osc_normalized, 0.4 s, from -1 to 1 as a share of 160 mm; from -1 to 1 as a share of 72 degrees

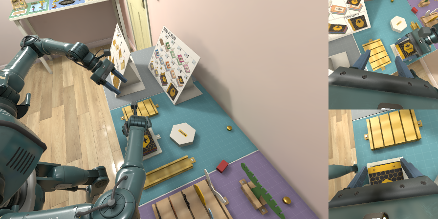R 465 70 50, 1 56 -83, 100 0 1, 94. L 464 212 198, 52 -38 -77, -59 -81 0, 70. Base. Camera 434 -433 711, 22 62 -75, 91 -40 -7

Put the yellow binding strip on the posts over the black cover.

[0.000, 0.000, 0.000, 0.000, 0.000, 0.000, -0.90, 0.000, 0.000, 0.000, 0.000, 0.000, 0.000, -0.28, 0.000, 0.000, 0.000]
